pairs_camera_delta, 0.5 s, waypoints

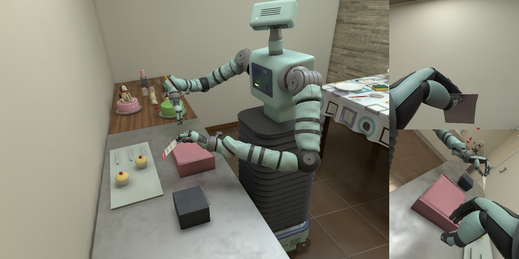R -77 -45 1297, 9 88 47, 12 46 -88, 30, tips 12 18 104, 17 60 106, 4 61 106. L -59 42 1001, -84 20 50, 52 54 66, 0, tips 13 -35 103, 17 -43 105, 3 -50 104. Base. Camera 713, -9 -88 -47

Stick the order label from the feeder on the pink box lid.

R: position x=+0 y=-1 z=+2 rotation rx=-0.1 ry=+0.0 rz=+0.0 grip=+1 thumb thumb_x=+0 thumb_y=+0 thumb_z=+0 index index_x=+0 index_y=+0 index_z=+0 | L: position x=+38 y=-43 z=+123 rotation rx=+7.5 ry=-4.7 rz=-0.3 thumb thumb_x=+2 thumb_y=-8 thumb_z=-2 index index_x=+0 index_y=+7 index_z=-3 middle middle_x=+0 middle_y=+1 middle_z=+0 | base forward=+0 left=+0 turn_left=+0.0
